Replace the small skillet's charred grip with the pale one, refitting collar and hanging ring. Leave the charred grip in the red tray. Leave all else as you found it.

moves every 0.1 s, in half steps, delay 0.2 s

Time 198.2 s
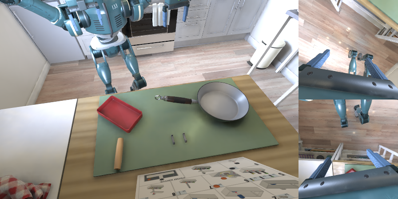C552 R421579428500600500590499543110e348538430 L530589451500600501410500456110e536548524

hold
B503500496
B512502486
B524503472
B536504459
B546504447
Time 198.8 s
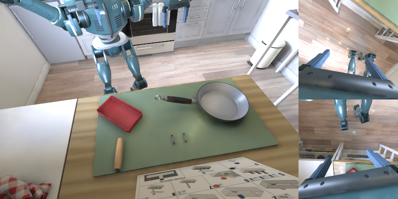C552 R421579427501600500591499541110e347538429 L529589448500600500409500458110e537548520

B554504438
B560505431
B563505427
B564505426
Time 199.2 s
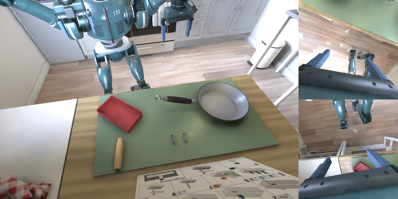C552 R416579408501600500597499525110e344538424 L526589409500600500403500474110e545548486

B562504428
B558504432
B553504439
B544504449
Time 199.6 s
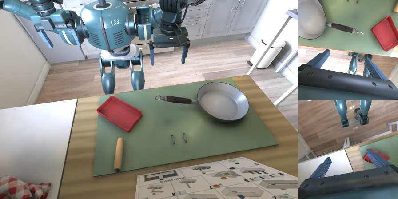C552 R404579386501600500600499503110e338538417 L512589362500600501400500496110e548548433

B534503460
B523502473
B511501487
hold
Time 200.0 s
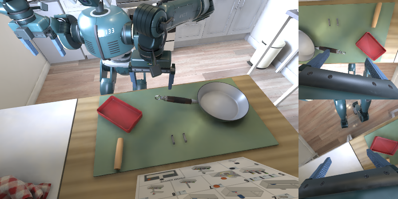C552 R394579373501600500599499488110e333538413 L498589334500600501401500510110e542548396

hold
hold
hold
hold
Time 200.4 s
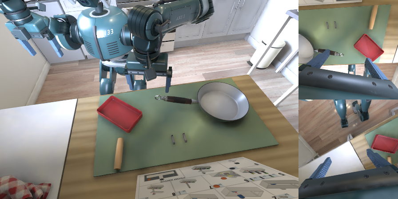C552 R393579372501600500599499487110e332538413 L496589332500600500401500512110e541548391

hold
R521508496500500494460 L515506506502488501460
R545516491502500486460 L530514512503476503460
R570526484501500477460 L547522518504464506460
R585530479502502470460e517510466 L556526521507456505460e546542524
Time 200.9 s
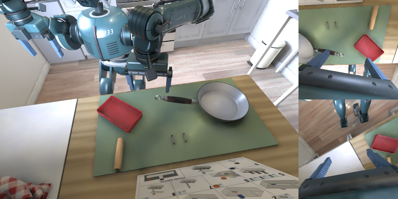C552 R395579372503600500599497487109e332538412 L497589333500600501400500508109e542549391

R596534477503500467460e521512461 L562528524508450506464
R601536477502500464500e522516457 L565528525508448508500e548554531
R601536475502502464500 L565528525506448507500e547560533
R601534475502502464500 L565528525507448505500
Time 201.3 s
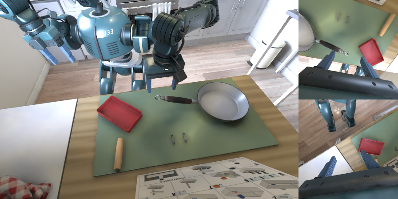C552 R412586367522597502597478486073e336540405 L509595337495600504403496477073e551557396

R601534475502502464500 L563530524508448506500
R601532475502502464500 L563528524508450508500e532562533
R603532476500500463500 L564528523508450508500
R601532475500500463500e536540450 L566530523508448506500
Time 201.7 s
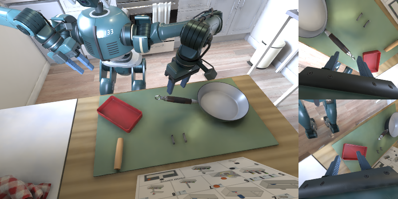C552 R434593362547588503588454485051e341546394 L523601343488599506420494441055e560569404

R600532475502502464500e540542452 L564530523507448505500
R600530475502502464500 L561530521507448505500
R600530475502502464500 L552536520508448506500
R599530476500502463500 L539542516508450508500
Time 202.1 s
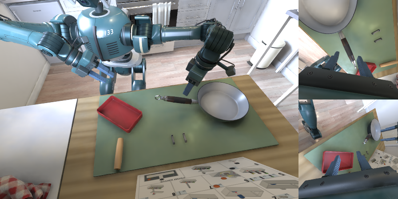C552 R456600357568573503573433484051e349554383 L537607348481598505448494415055e566582412

R598534478500502463500 L521550511506452507500
R595538481501502461500 L507554505505456504500
R584540485502502464500 L496546500505466504500
R571540491501502466500 L492534499503478503500
